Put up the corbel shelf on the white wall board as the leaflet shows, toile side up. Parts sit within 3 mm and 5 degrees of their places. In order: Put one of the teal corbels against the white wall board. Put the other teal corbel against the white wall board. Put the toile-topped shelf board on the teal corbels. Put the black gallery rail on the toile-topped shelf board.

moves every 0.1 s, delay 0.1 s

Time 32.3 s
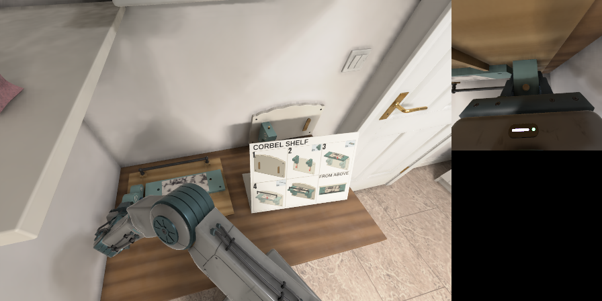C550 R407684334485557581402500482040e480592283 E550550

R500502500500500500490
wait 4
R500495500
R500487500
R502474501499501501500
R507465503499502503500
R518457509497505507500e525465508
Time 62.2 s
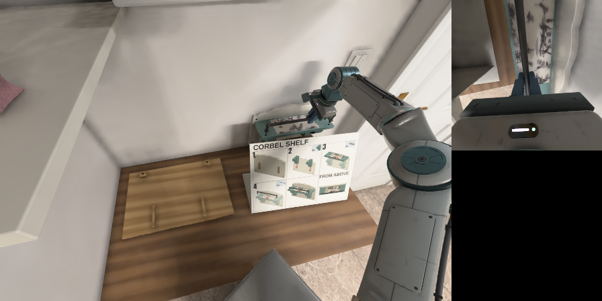C550 R590636401495596526479473594011e595579298 E550550

R500513499e505507500
R500514500
hold
R500504500
hold
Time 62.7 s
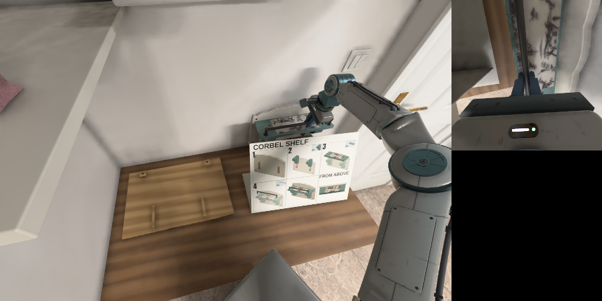C550 R590641401495596527479473594011e597581299 E550550

hold
R500504500499500500530
hold
hold
hold
R500496499
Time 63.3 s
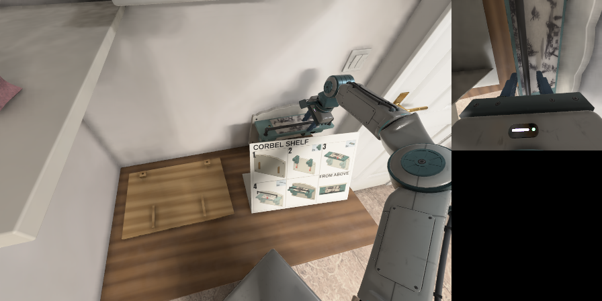C550 R590642401495596526479473594041e596581299 E550550

R501491498
R501479495
R501465490
R497453486
R489444483
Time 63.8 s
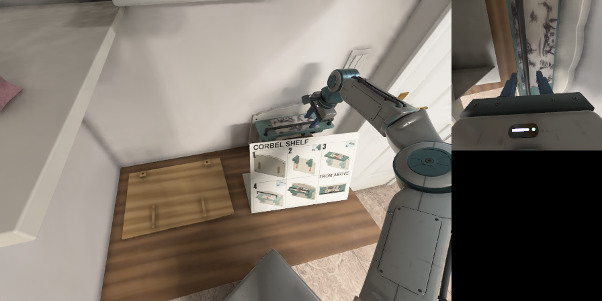C550 R590632398495596526479473594041e596574295 E550550

R483443481
R480449482500500501500
R484462486e496481488
R489475491
R495487495
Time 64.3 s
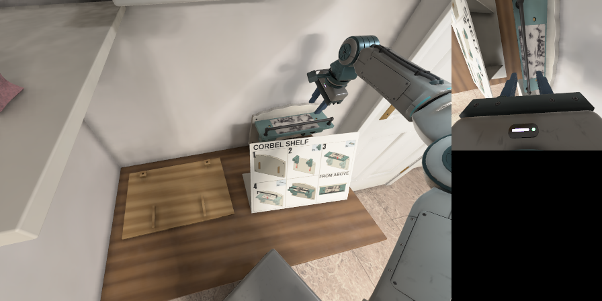C550 R583610390494596527479473594041e593563289 E550550

R498494498
hold
hold
hold
hold
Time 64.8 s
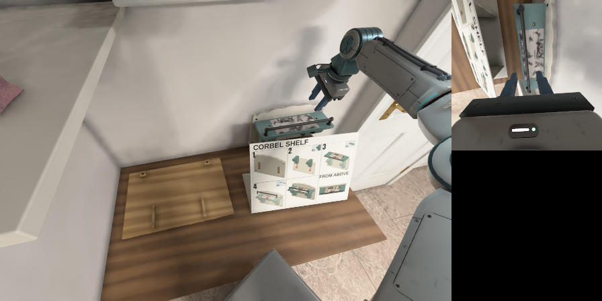C550 R581606389494596526479473594041e593561288 E550550

hold
hold
hold
hold
hold
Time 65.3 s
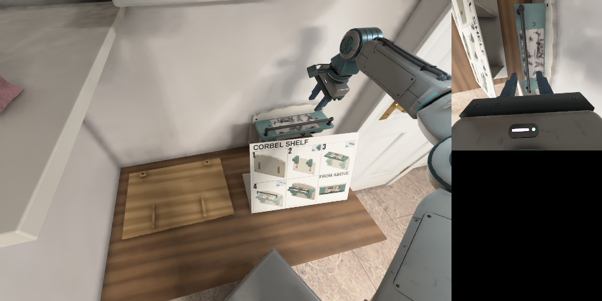C550 R581606389494596526479473594041e593561288 E550550

done
